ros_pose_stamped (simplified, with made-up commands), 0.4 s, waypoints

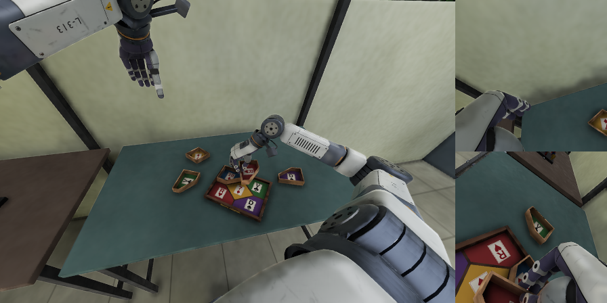R 449 -315 93, -1 -2 -100, 56 83 -2, 0, tips 15 39 124, 24 51 126, 6 53 125, -10 43 56, -22 42 51. L 615 -111 410, 0 0 -100, -100 0 0, 96, tips 15 12 123, 21 -106 124, 4 -106 125, -13 -107 122, -28 -104 102. Base. Camera 121 -45 562, 63 -40 -66, -54 -84 0
right_pose: {position: {x: 0.4495, y: -0.3151, z: 0.0930}, orientation: {x: -0.292, y: -0.956, z: 0.011, w: 0.004}}
right_gripper: {position: 0.0000}
right_thumb: {thumb_x: 0.0145, thumb_y: 0.0389, thumb_z: 0.1241}
right_index: {index_x: 0.0241, index_y: 0.0515, index_z: 0.1257}
right_middle: {middle_x: 0.0060, middle_y: 0.0533, middle_z: 0.1254}
right_ring: {ring_x: -0.0105, ring_y: 0.0431, ring_z: 0.0557}
right_little: {little_x: -0.0219, little_y: 0.0416, little_z: 0.0511}
left_pose: {position: {x: 0.6146, y: -0.1112, z: 0.4105}, orientation: {x: -0.707, y: 0.707, z: 0.000, w: 0.000}}
left_gripper: {position: 0.0960}
left_thumb: {thumb_x: 0.0150, thumb_y: 0.0120, thumb_z: 0.1231}
left_index: {index_x: 0.0211, index_y: -0.1057, index_z: 0.1242}
left_middle: {middle_x: 0.0040, middle_y: -0.1062, middle_z: 0.1253}
left_ring: {ring_x: -0.0126, ring_y: -0.1069, ring_z: 0.1215}
left_little: {little_x: -0.0282, little_y: -0.1044, little_z: 0.1022}
base: {forward: 0.0000, left: 0.0000, turn_left: 0.000}

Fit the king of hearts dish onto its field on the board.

right_pose: {position: {x: 0.4354, y: -0.2573, z: 0.0919}, orientation: {x: -0.066, y: -0.998, z: 0.012, w: 0.001}}
right_thumb: {thumb_x: 0.0173, thumb_y: 0.0558, thumb_z: 0.1180}
right_index: {index_x: 0.0218, index_y: 0.0427, index_z: 0.1226}
right_middle: {middle_x: 0.0052, middle_y: 0.0452, middle_z: 0.1211}
right_ring: {ring_x: -0.0102, ring_y: 0.0426, ring_z: 0.0556}
right_little: {little_x: -0.0215, little_y: 0.0416, little_z: 0.0512}
left_pose: {position: {x: 0.6147, y: -0.1111, z: 0.4104}, orientation: {x: -0.707, y: 0.707, z: 0.000, w: 0.000}}
